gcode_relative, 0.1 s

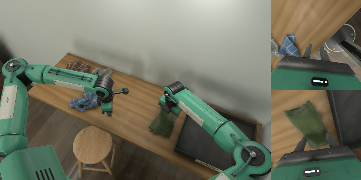R 635 -135 72, 0 -1 -100, -21 -98 1, 71. L 500 134 109, 1 -1 -100, -86 -50 0, 30. Base. Camera 133 -191 927, 53 26 -80, 44 -90 0

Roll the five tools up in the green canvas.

T1 G91 G1 X-6.7 Y-2.9 Z0.5 A0.0 B0.0 C-3.4 S65.8
